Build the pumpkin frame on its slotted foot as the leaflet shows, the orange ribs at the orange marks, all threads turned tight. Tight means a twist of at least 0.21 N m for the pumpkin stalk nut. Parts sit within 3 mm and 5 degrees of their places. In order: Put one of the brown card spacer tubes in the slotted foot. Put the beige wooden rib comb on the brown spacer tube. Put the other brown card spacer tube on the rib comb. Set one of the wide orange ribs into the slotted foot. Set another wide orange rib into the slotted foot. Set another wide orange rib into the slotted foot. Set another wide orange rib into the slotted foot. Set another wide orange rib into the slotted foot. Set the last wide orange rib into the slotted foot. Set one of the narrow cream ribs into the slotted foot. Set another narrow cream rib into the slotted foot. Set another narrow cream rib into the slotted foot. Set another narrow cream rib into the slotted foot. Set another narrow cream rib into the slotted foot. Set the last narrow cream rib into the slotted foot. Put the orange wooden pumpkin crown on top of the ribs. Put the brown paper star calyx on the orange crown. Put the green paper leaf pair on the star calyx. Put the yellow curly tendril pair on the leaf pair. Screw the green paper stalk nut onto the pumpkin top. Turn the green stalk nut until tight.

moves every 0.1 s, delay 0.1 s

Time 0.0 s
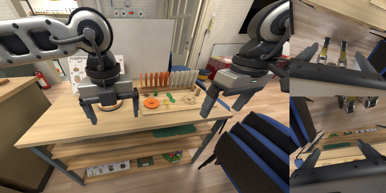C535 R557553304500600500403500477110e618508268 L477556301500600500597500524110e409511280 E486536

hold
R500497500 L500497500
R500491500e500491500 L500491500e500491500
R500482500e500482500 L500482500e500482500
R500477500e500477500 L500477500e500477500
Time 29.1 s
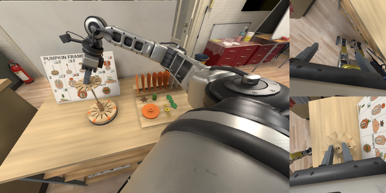C545 R434564339453587484468500595025e527542347 L413553225500600500567500574110e393520159 E452545

R500505500
hold
R500501499
hold
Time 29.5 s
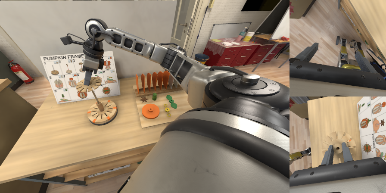C545 R434566340453587484468500595025e527543347 L413553225500600500567500574110e393520159 E452545

hold
R500509499
R500519499
R501526499
R501529499
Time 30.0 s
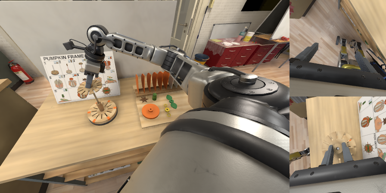C545 R433571339453587485468499595025e528544347 L413553225500600500567500574110e393520159 E452545

R500532499
R500532499
R501532499
R501531499
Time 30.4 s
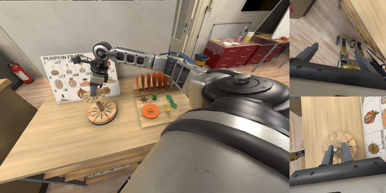C545 R433584339453587485468499595025e530550346 L413553225500600500567500574110e393520159 E452545

R500529499
R500526499
R501520499
R501513499
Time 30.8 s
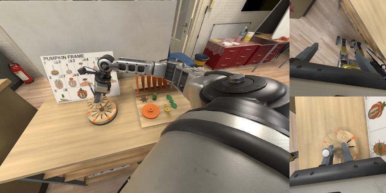C545 R433596339453587485468500595025e531554344 L413553225500600500567500574110e393520159 E452545

R500507499
hold
hold
R501500499500500500513
hold
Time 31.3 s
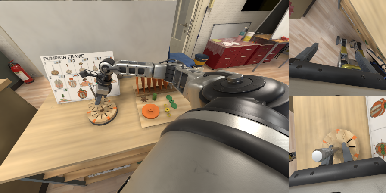C545 R433599339453587484468500595025e531556344 L413553225500600500567500574110e393520159 E452545

hold
R500500501
hold
hold
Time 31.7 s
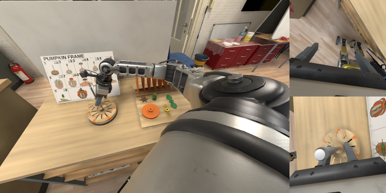C545 R434599339453587484468500595038e531556344 L413553225500600500567500574110e393520159 E452545

hold
R503491501
R508480502
R516467506
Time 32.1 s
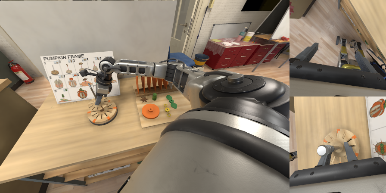C545 R435596340453587484468500595038e532555344 L413553225500600500567500574110e393520159 E452545

R525459509500501500500
R537457512500503499500
R546459515500506498500
R552464517500509498500
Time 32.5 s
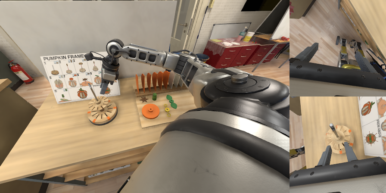C545 R448579344453587486471499596038e542548346 L413553225500600500567500574110e393520159 E452545

R556470518500512497500
R560478520500515497500
R562486521500518496500
R564496521500519496500
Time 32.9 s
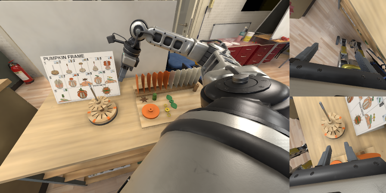C545 R472567352454589496491499600038e563538342 L413553225500600500567500574110e393520159 E452545

R564503522499519496506
R564509522499520496500
R564513521499520496500e538472462
R563516520499519496500
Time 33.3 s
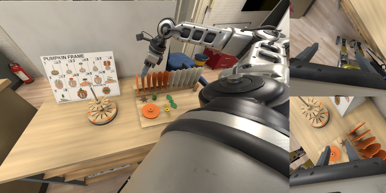C545 R500569362460591509521500598044e585526328 L413553225500600500567500574110e393520159 E452545

R562518520499519496500
R563520520498519496500
R563520520498519496500
R562520519498519496500e510492480
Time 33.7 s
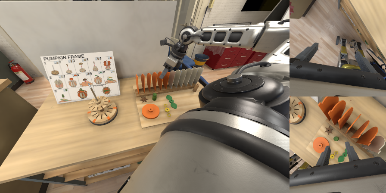C545 R528577370469594517548500588044e596516313 L413553225500600500567500574110e393520159 E452545

R562520519498520497500
R562520519498519497500
R562521519498518497500
R562521519498516497500
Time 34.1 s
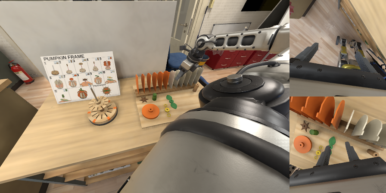C545 R555586379478595521571500571044e599513306 L413553225500600500567500574110e393520159 E452545

R561520518498514498500
R558520518498510498500
R553521517499507499500e499516508
R544520513500504499500
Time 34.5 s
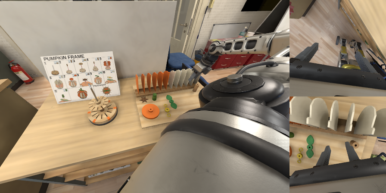C545 R581595386485597521583500556044e599515307 L413553225500600500567500574110e393520159 E452545

R533517510500502499500
R520514507
R510511504
R504507501
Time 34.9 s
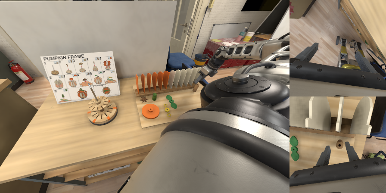C545 R594602390486597522584500554044e598521311 L413553225500600500567500574110e393520159 E452545

hold
hold
hold
R500507501
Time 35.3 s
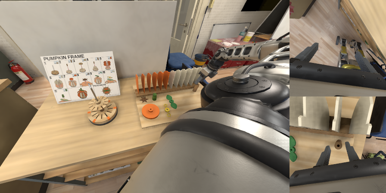C545 R594603390486597522584500554044e598521312 L413553225500600500567500574110e393520159 E452545

R499515501
R499520501
R500521500
R500518500
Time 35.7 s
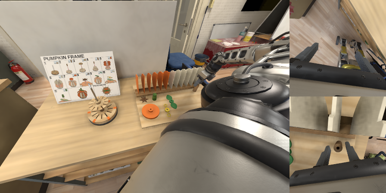C545 R594610391486597522584500554044e597523314 L413553225500600500567500574110e393520159 E452545

R500512500
R500506500
hold
hold
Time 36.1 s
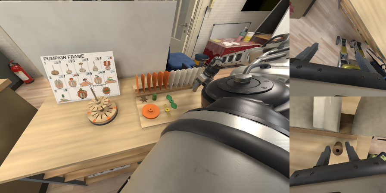C545 R594614391486597522584500554044e595525316 L413553225500600500567500574110e393520159 E452545

R500500500500500500460
R500500500500500500460
R500500500500500500473
hold
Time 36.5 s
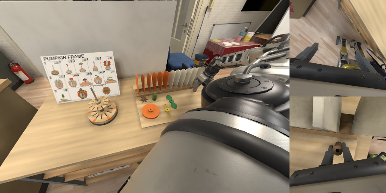C545 R594614391486597522584500554025e595525316 L413553225500600500567500574110e393520159 E452545

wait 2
R499491499
R495481498
R483475494
R468474490500499500500
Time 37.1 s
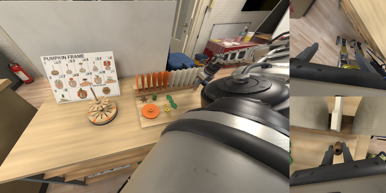C545 R592609390486597522584500554025e596523315 L413553225500600500567500574110e393520159 E452545

R455474486500496500500e506485486
R445475483500493500500e504488489
R440476482500490501500
R439478481499487501500
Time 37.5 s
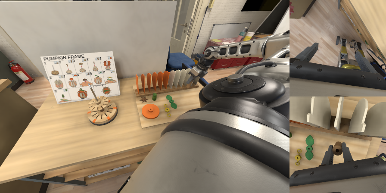C545 R572598384485597521580499560025e599516309 L413553225500600500567500574110e393520159 E452545

R439479481499484500500
R438480481500481500500
R438480481500480501500e495508512
R439480480499481501500
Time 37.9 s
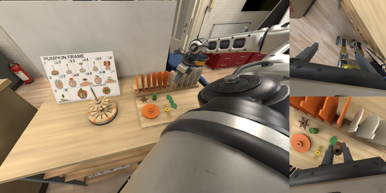C545 R545588375480597517563499578025e597514310 L413553225500600500567500574110e393520159 E452545

R439479480500481501500
R439480480500480500500
R438480481500481500500
R439480481500481500500
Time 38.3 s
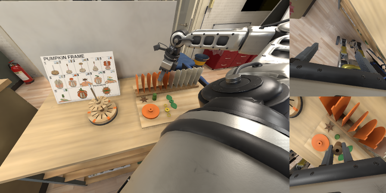C545 R518579367476597510537499593025e592520320 L413553225500600500567500574110e393520159 E452545

R439480480499481500500
R439480480499481500500
R439480481500481501500e447527534
R439479481500481501500e439517530
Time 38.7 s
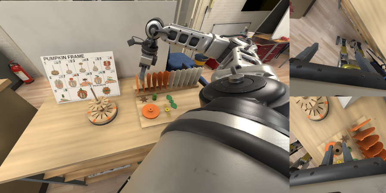C545 R491570358475597502509500600025e576532336 L413553225500600500567500574110e393520159 E452545

R439479480500481500500e434512525
R439480480500482500500
R439481480500485500500
R440481481501488501500
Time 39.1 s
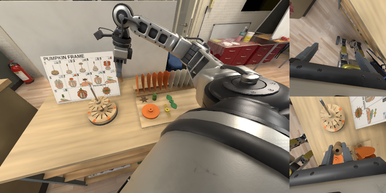C545 R465561349475597495482501598025e548538347 L413553225500600500567500574110e393520159 E452545

R443482481501491501500
R448486483500494500500e450484496
R457492486500497501500e461484494
R467497490500499501500e473490494
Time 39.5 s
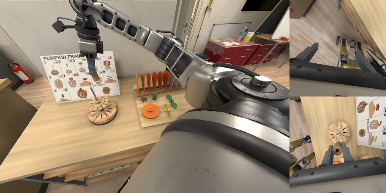C545 R439554341476597492469500595025e517533346 L413553225500600500567500574110e394520159 E452545

R482505495
R493511499
R499508500
hold
